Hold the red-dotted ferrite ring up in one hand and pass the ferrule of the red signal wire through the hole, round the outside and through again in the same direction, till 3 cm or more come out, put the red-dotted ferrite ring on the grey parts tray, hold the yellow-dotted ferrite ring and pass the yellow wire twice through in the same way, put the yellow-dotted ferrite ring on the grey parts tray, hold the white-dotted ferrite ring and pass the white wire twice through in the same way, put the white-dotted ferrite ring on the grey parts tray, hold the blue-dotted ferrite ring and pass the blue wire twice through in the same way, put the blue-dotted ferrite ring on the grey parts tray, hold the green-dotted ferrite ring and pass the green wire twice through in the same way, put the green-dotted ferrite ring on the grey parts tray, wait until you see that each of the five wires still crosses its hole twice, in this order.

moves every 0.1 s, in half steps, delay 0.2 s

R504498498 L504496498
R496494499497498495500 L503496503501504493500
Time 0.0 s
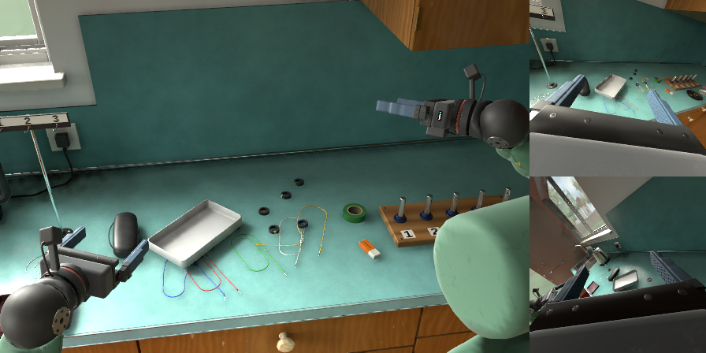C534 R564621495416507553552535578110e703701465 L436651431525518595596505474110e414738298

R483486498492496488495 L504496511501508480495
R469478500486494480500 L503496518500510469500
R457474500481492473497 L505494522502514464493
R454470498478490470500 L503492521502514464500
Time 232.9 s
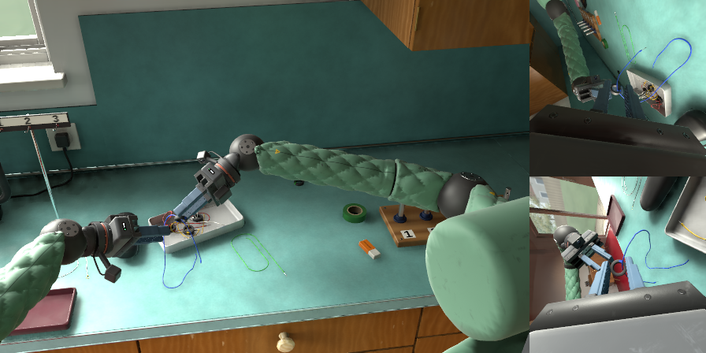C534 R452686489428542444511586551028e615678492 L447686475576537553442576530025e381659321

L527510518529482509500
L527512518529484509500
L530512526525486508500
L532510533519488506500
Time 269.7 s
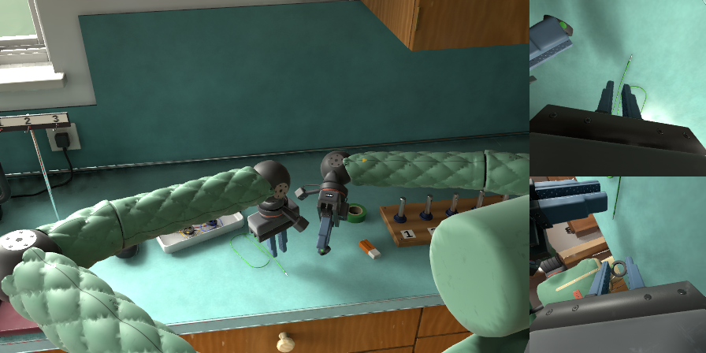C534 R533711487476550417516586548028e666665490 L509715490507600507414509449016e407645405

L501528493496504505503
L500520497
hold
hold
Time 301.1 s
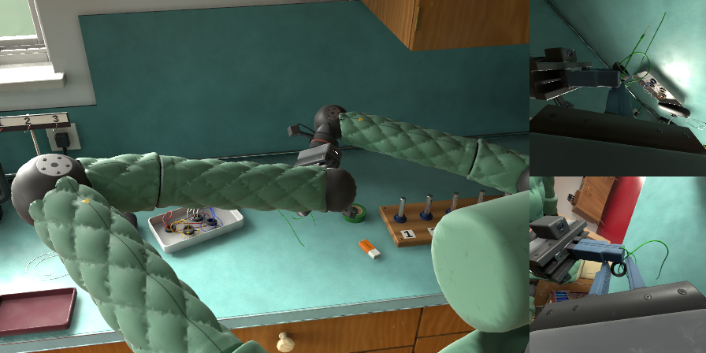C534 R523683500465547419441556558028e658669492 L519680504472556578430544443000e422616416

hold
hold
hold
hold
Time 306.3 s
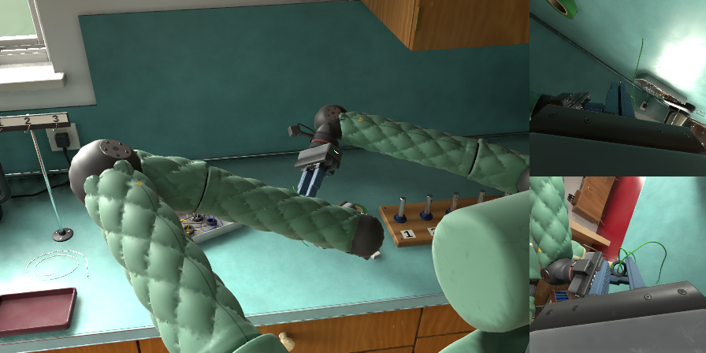C534 R523683500465547419441556558028e658669492 L528696501462543582420530448002e438619431

R481482507 L515500489490500484500e488512495
R474476509 L520500486487502478500e479516490
R472476511 L521502484485502474500
R472474511 L524502484484502473500
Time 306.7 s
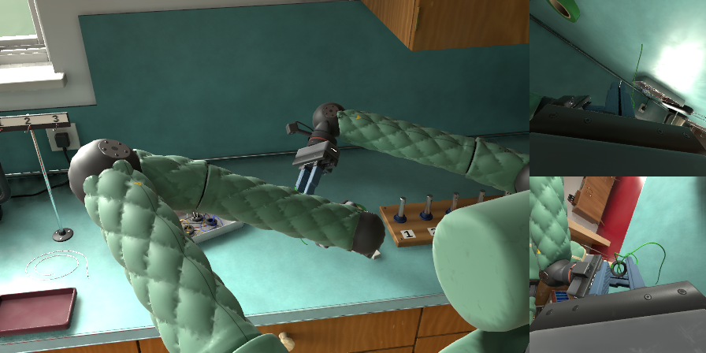C534 R522681501465547419441556558028e655668492 L530696500464548580422532447002e437619430

R478478510 L524502484484502473500
R488486505 L523500485485502477500
L520500486489502480500e484520491
R500496497 L513498490492502488500
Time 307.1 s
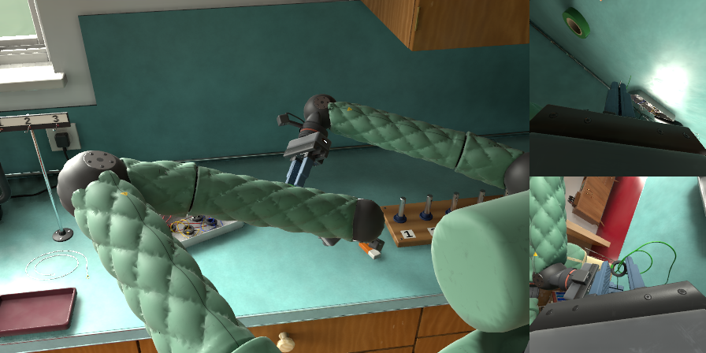C534 R517677503465547419441556558028e649666493 L535697497476562575427539444002e433623428

L507496495497500495500
hold
hold
hold
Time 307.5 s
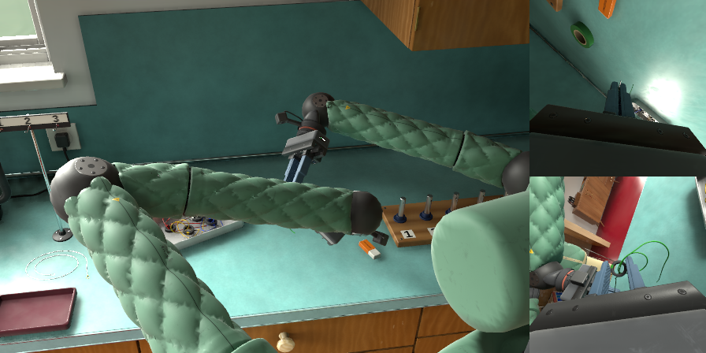C534 R516676504465547419441556558028e649665493 L538697496482568571431543442002e431625427

hold
hold
hold
hold
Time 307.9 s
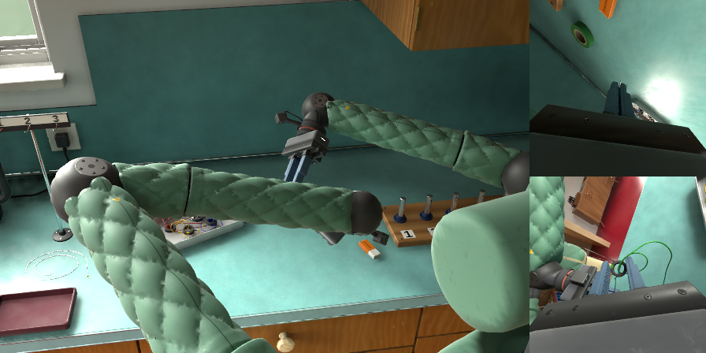C534 R516677504465547419441556558028e649665493 L538697496482568571431543441002e431625427

hold
hold
hold
hold
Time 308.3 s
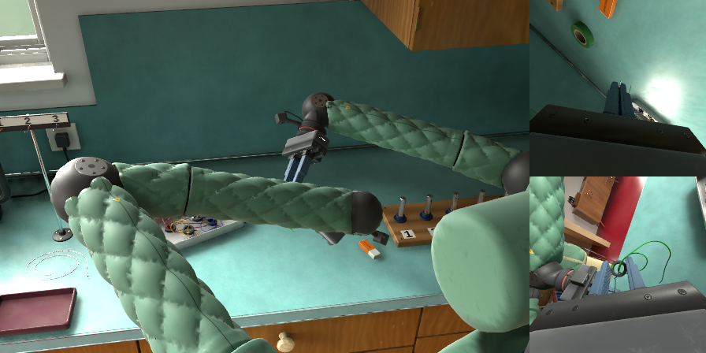C534 R516677504465547419441556558028e649665493 L538697496482568571431543441002e431625427

hold
hold
hold
hold
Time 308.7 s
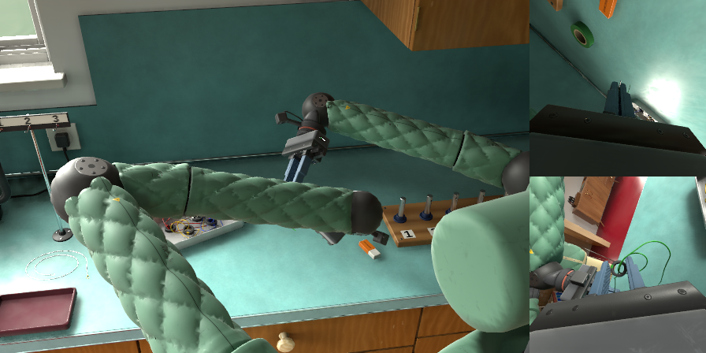C534 R516677504465547419441556558028e649665493 L538697496482568571431543441002e431625427

hold
hold
hold
hold
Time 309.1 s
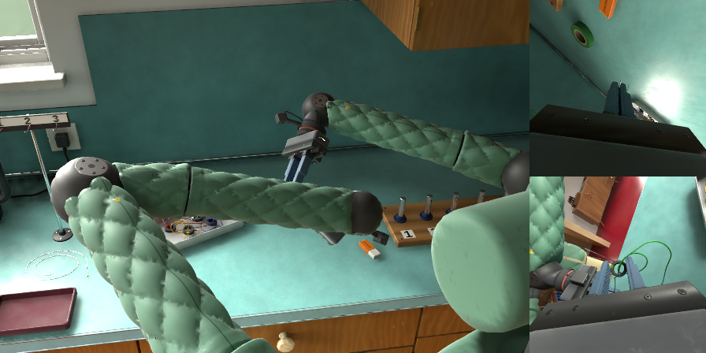C534 R516677504465547419441556558028e649665493 L538697496482568571431543441002e431625427

hold
hold
hold
hold
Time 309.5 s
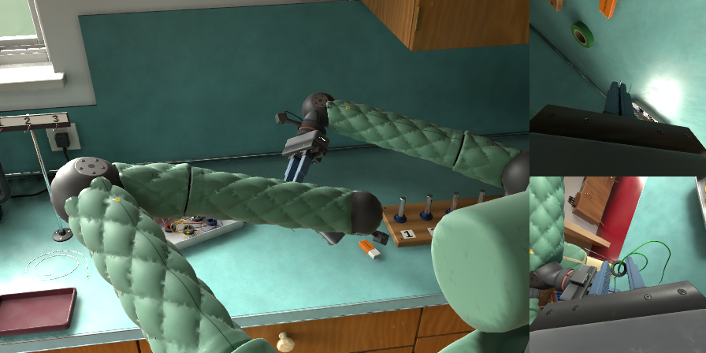C534 R516677504465547419441556558028e649665493 L538697496482568571431543441002e431625427

L501498498500500500520
hold
hold
hold
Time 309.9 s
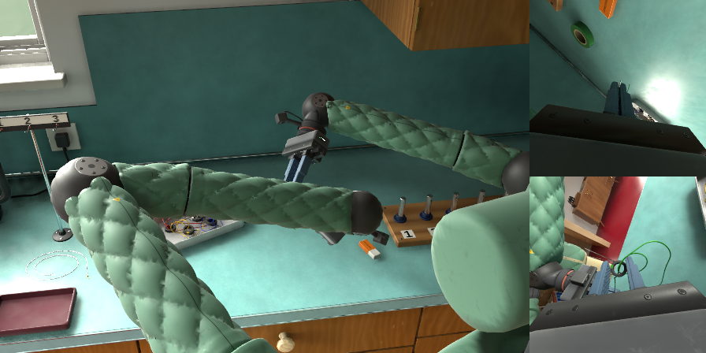C534 R516677504465547419441556558028e649665493 L538697496482568571431543441002e431625427

hold
hold
R497490497503504500500 L501492493
R493478502506510500500 L503484484
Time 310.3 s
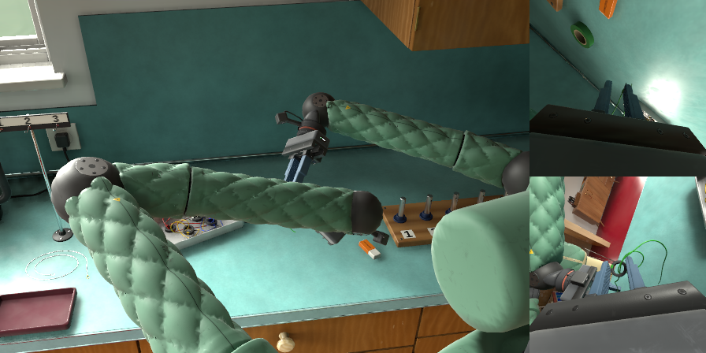C534 R516677504465547419441556558028e649665493 L538698496482569571431543441022e431625427

R489462504510518498500 L506472471
R485450505514526496500 L511462459
R481442510518532497500 L511460457e498480493
R478446513518534497500 L509464465
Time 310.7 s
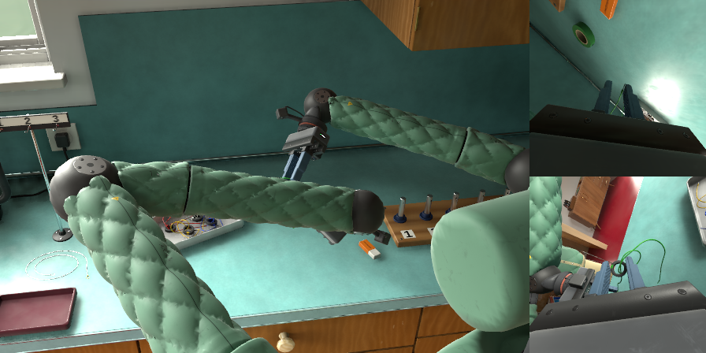C534 R515673505460550423445554563028e650663493 L538695493482568571431543441022e430623426

R474452515518534497500e508450499 L502472473500500500503
R470464516518534494500 L491482477
R466474521520534496500 L475486474500500500509
R462486523518534497500 L460484463
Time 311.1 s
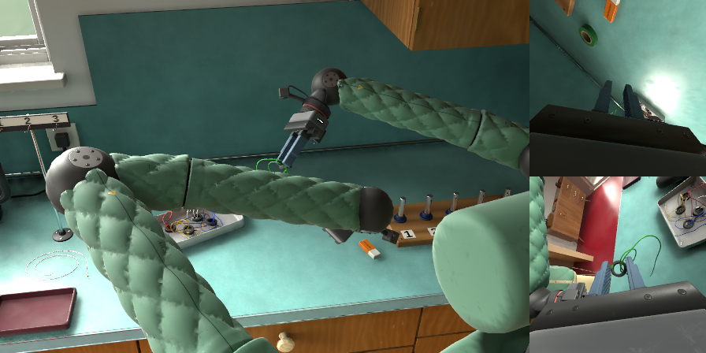C534 R510663507446559440463547580028e655652493 L540688486482568571431543441022e430619425

R459490523518534497500 L451478456500500500506e451498447
R456496523518534494500 L448474450e446498440
R455500522518534494500 L455476454500500500503e452498446
R455500525520534496500 L466482466e466500460
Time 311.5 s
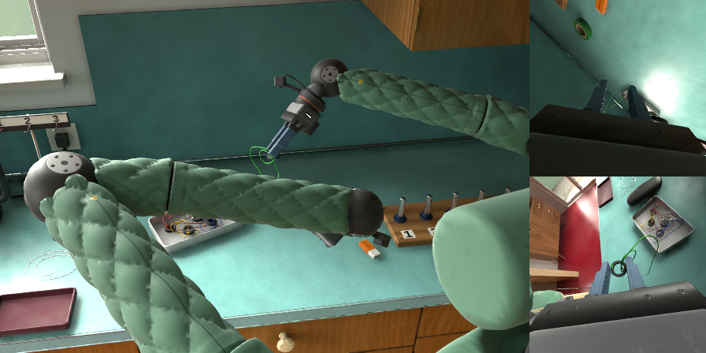C534 R503660512436567462484537592028e656643492 L533685480482568571431543442037e423617418

R457504526520534496500e464450498 L480490480
R460504529520532496500e460448497 L492496491
R460504529520532496500
R461504527520534496500
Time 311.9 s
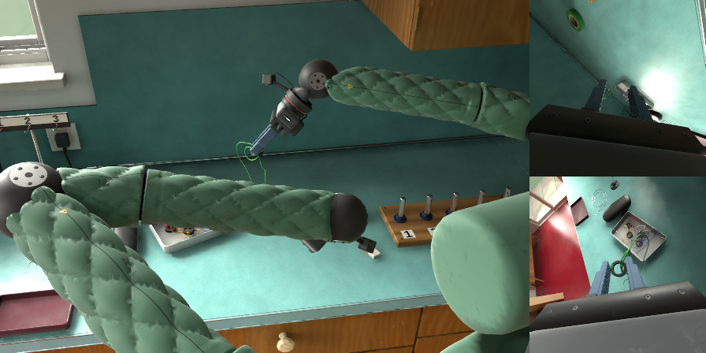C534 R495660517433573484506526596028e652632492 L526682473483568571431543442040e416616409

R461504524518534497500
R461502524517534496500
R462502523517532496500
R466500521517530496500
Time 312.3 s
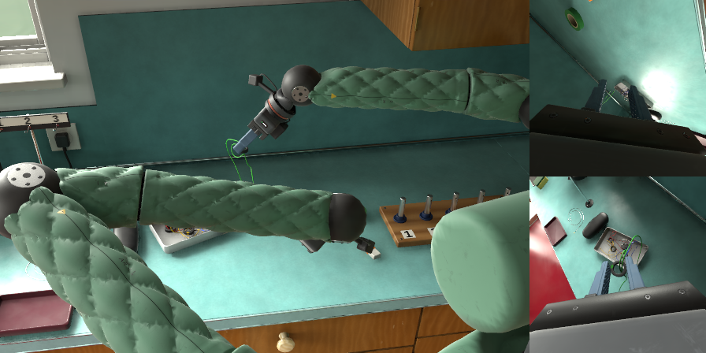C534 R485662524435575512531512594028e645619490 L525682473483568571431543442040e415615408

R479500516513522498500
R491496508507512498500
R502498501
hold
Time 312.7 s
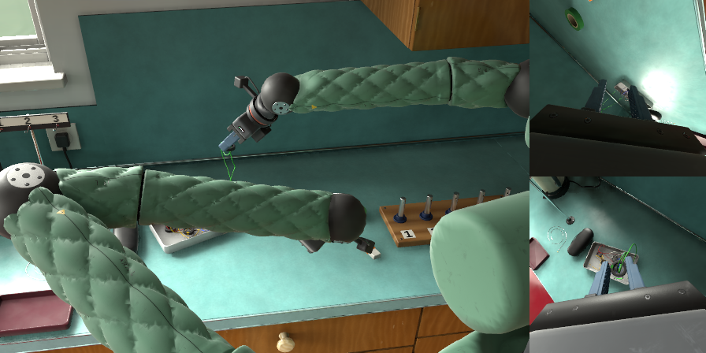C534 R477663529441574532550501587028e634609488 L525682472483568571431543442040e416615408

L504496498
R501496498e487508502
hold
hold
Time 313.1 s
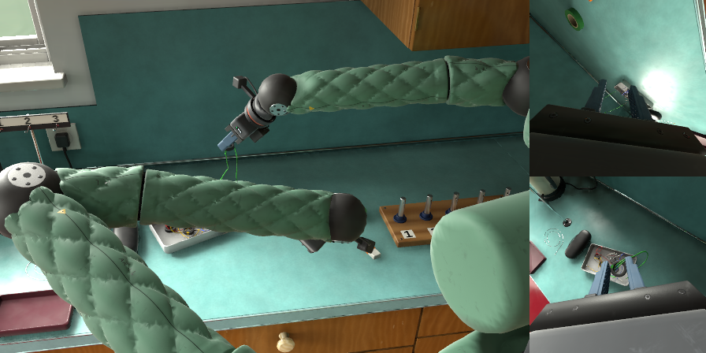C534 R477663529442574534551500586028e634609487 L525682473483568571431543442040e416615408

hold
hold
hold
hold
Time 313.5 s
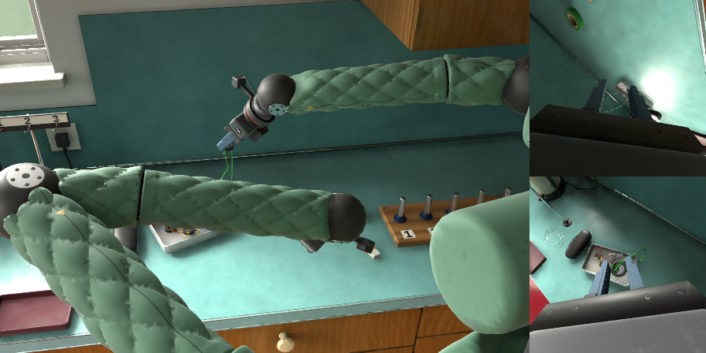C534 R477663529442574534551500586028e633608487 L525682472483568571431543442040e416615408

hold
hold
hold
hold
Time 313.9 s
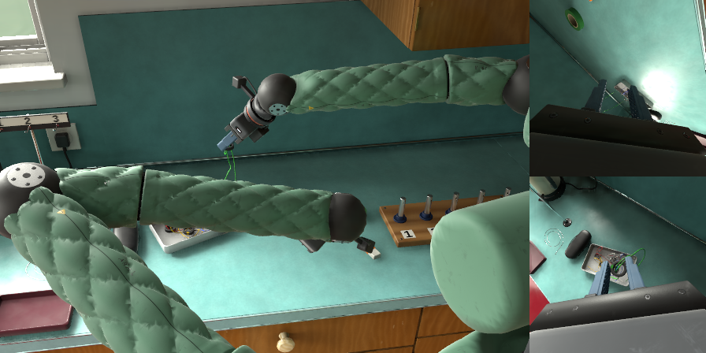C534 R477663529442574534551500586028e633608487 L525682473483568571431543442040e416615408

hold
hold
hold
hold
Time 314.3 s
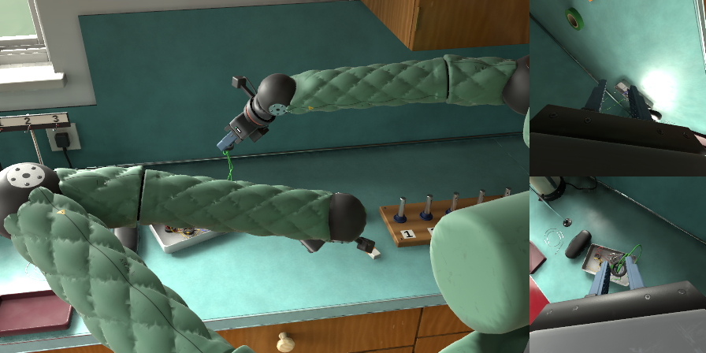C534 R477663529442574534551500586028e633608487 L525682473483568571431543442040e416615408

hold
hold
hold
hold
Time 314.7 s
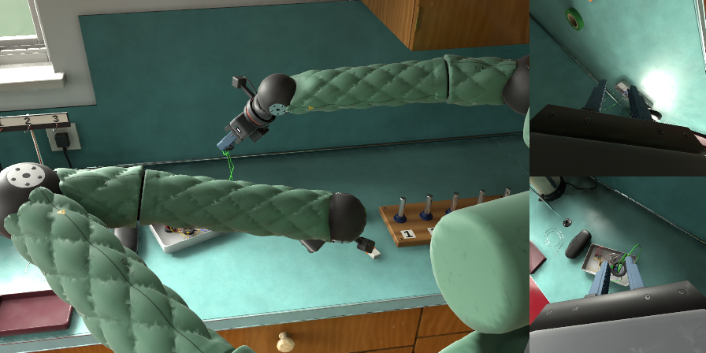C534 R477663529442574534551500586028e633608487 L525682473483568571431543442040e416615408

hold
hold
hold
hold
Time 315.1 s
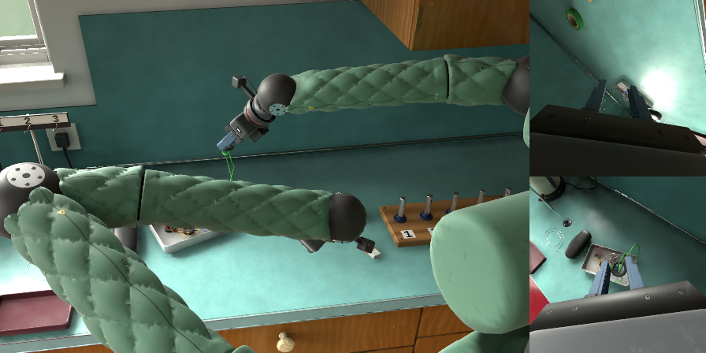C534 R477663529442574534551500586028e633608487 L525682473483568571431543442040e416615408

R490502505
R478512513
R464528524
R461542530
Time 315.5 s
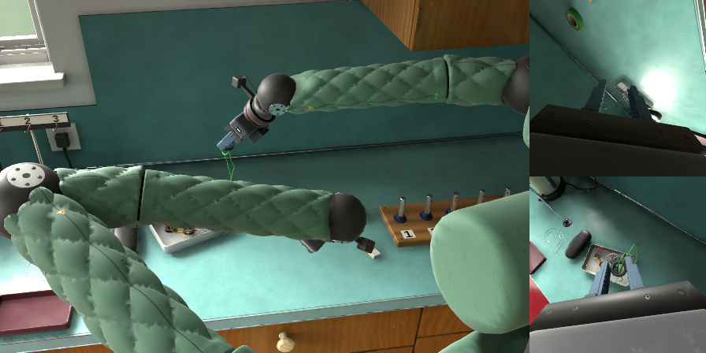C534 R477663530442574534551500586028e632608487 L525682472483568571431543442040e416615408

R479564521
R506574508
R521584500e500548513
R518582497e492548512
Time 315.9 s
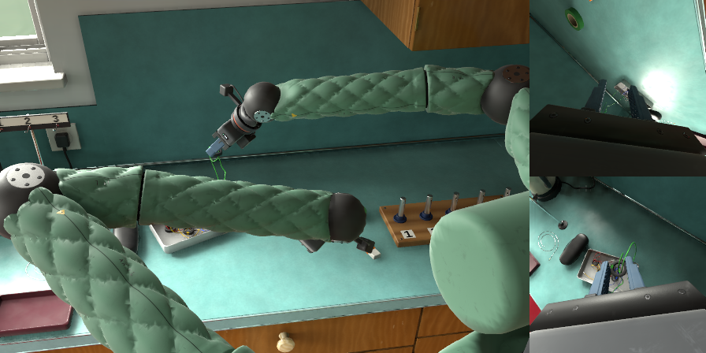C534 R469672535443575534551501586028e625615489 L525682473483569571431543442040e416615408

R504584498e480554511
R490580502e467558511
R483574501501500498500e464556508
R483568501e464548506
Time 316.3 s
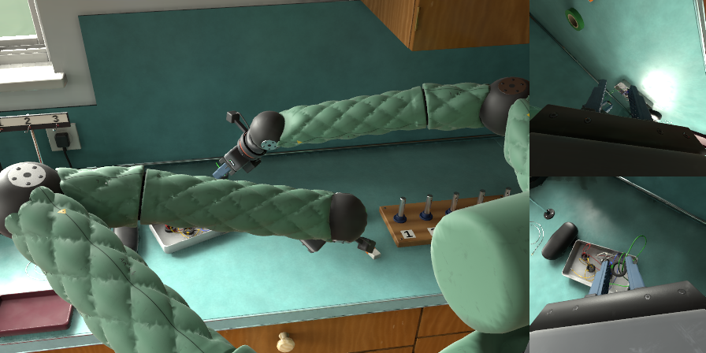C534 R472690535442574534551501586028e625622491 L525682472482568571431543442040e416615408

R490554502
R493546502
R497540500
R496540499
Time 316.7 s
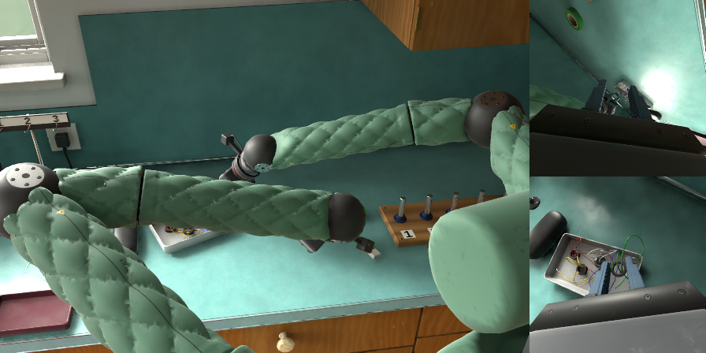C534 R468705536443575534551500586028e620629492 L525682473483569571431543442040e416615408

R497536500
R500530500
R501522498
R501510498502500501511
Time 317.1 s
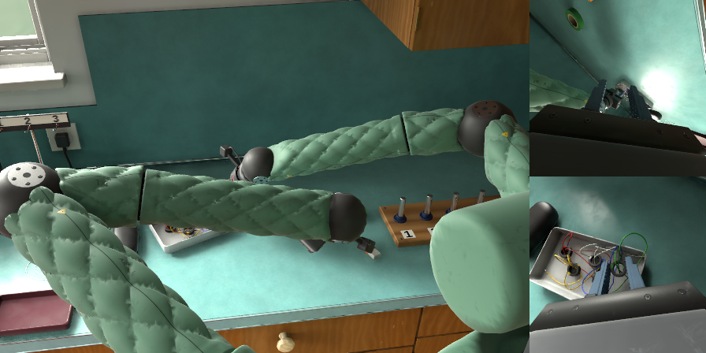C534 R467713537443575534551500586028e618635493 L525682473483568571431543442040e416615408

R501504498
hold
hold
hold
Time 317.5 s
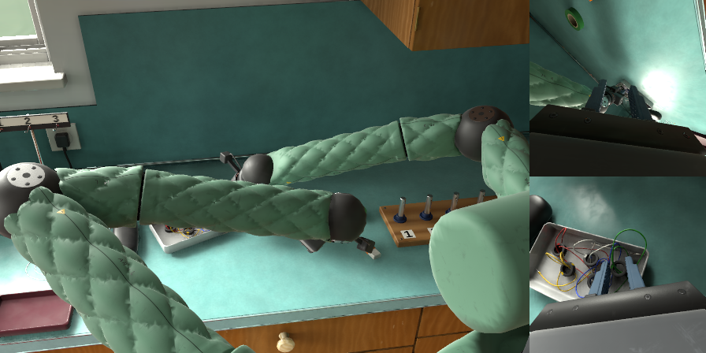C534 R467717537442574534551500586036e617637493 L525682473483568571431543442040e416615408

hold
hold
hold
R505494497
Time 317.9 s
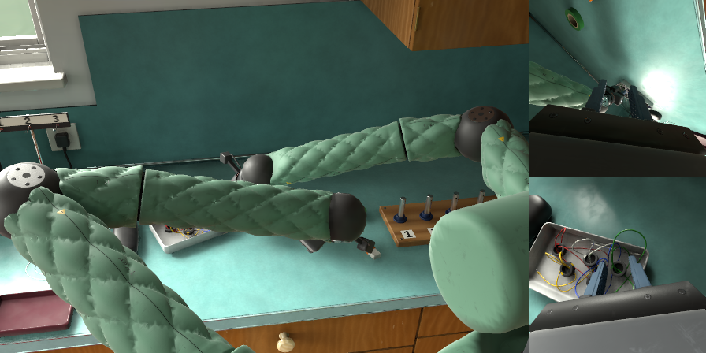C534 R466717537443574534551500586039e617638493 L525682473483568571431543442040e416615408

R511484493
R518472489e506490500
R526460485
R530452481
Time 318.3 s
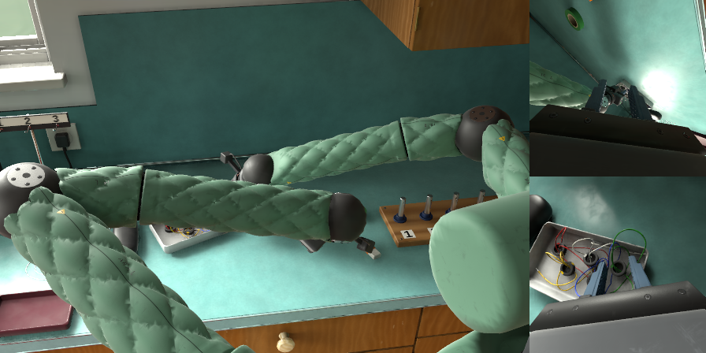C534 R467716537443574534551500586039e618637493 L525682473483568571431543442040e416615408

R528446482
R524438484
R524434484e517472496
R526430482498500499508e521466494
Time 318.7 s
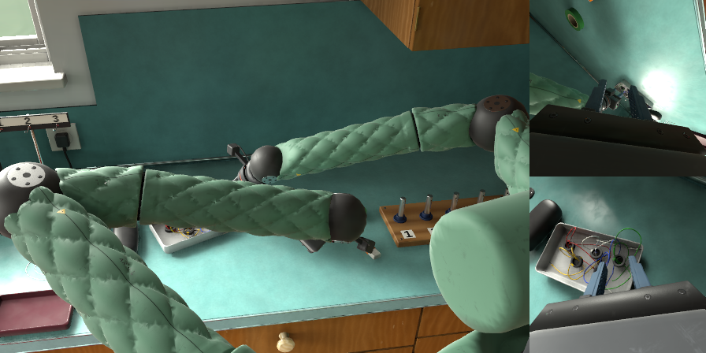C534 R472708534442574535551499586039e624631493 L525682472483568571431543442040e416615408

R533418480e529466493
R539408479500500500514e536462492
R543404474e540460490
R543402474500500500505e539460489
